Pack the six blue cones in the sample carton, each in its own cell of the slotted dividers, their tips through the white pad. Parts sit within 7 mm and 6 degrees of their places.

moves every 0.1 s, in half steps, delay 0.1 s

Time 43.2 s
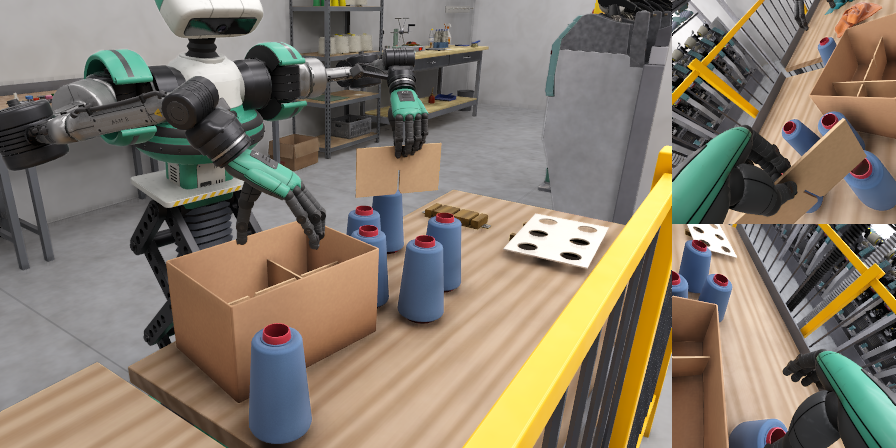C521 R477574434501600500600499502089t515495624i521599625m504599625r487600621l472600605e378544463 L532572548499600493489507599000t516460624i521445626m504447625r487450621l472449610e519540660

L429490419498518501500e550490427
L429490419498518501500
L429490419497516499500
L428492420497516499500t500484494i499512496r500501499
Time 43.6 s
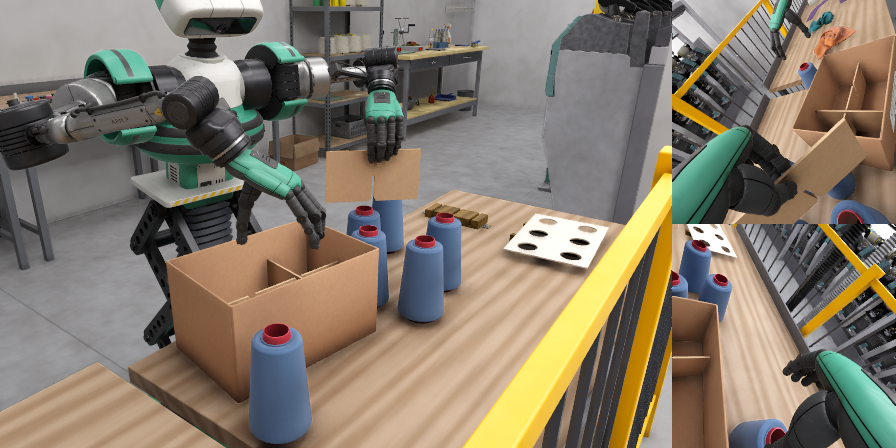C521 R477574434501600500600499502089t515495624i521599625m504599625r487600621l472600605e378544463 L516570531498600493502507600000t516460624i521445626m504447625r487450621l472450610e529538643

L429490419498516501500e527486403
L429490419498516501500e519480401
L428488420497516499500
L428490420497516499500
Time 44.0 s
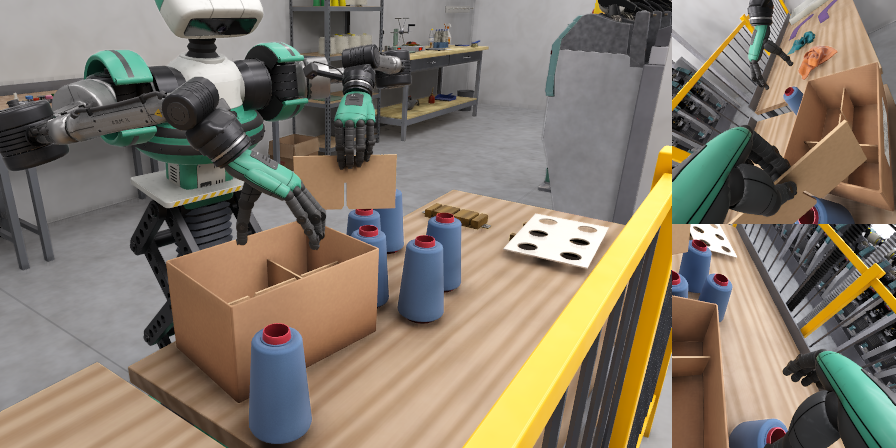C521 R477574434500600500600500502089t515495624i521599625m504599625r487600621l472600605e378544463 L500568513497600493515508599000t515460624i520446626m504447625r487450621l472450610e536535621

L428490420498514501500
L428492420498512501500
L429494419497512499500e477484400
L430496420497512499500
